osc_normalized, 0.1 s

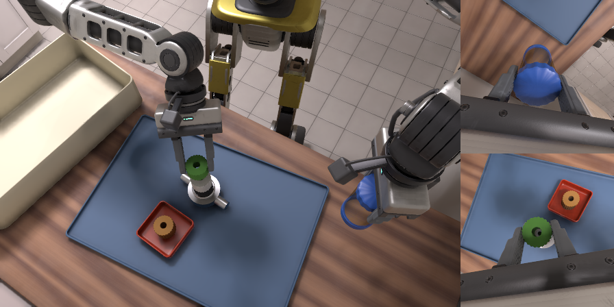R 509 -13 977, 53 19 -82, 34 -94 0, 41. L 522 291 1052, 0 0 -100, -98 -17 0, 59. Base. Camera 749 144 1590, -41 -15 -90, -26 96 -4

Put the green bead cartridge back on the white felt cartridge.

[-0.002, -0.003, -0.025, 0.000, 0.000, 0.000, 0.31, 0.000, 0.000, 0.000, 0.000, 0.000, 0.000, 0.10, 0.000, 0.000, 0.000]
